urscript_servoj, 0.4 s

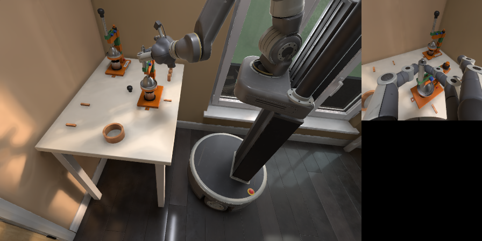R joints -28 18 14 138 90 -70 78, 569 155 1070, 87 -28 -40, -29 -96 5, 11, tips 0 -18 175, 30 95 176, 0 16 176, -30 95 176. Torso joints 777. Base. Camera 202 767 1426, 18 -65 -74, -93 -35 8
servoj([-0.4843, 0.3116, 0.2435, 2.4007, 1.5722, -1.2132, 1.3658])
rq_move(236)
set_thumb([0.000, -0.018, 0.175])
set_index([0.030, 0.095, 0.176])
set_middle([0.000, 0.016, 0.176])
set_ring([-0.030, 0.095, 0.176])
set_torso([0.777])
set_base([0.000, 0.000, 0.0000])

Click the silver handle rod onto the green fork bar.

servoj([-0.4769, 0.2771, 0.2458, 2.3989, 1.5967, -1.1786, 1.3096])
rq_move(255)
set_thumb([0.000, -0.012, 0.173])
set_index([0.030, 0.091, 0.178])
set_middle([0.000, 0.004, 0.172])
set_ring([-0.030, 0.090, 0.178])
set_base([0.000, 0.000, -0.0004])
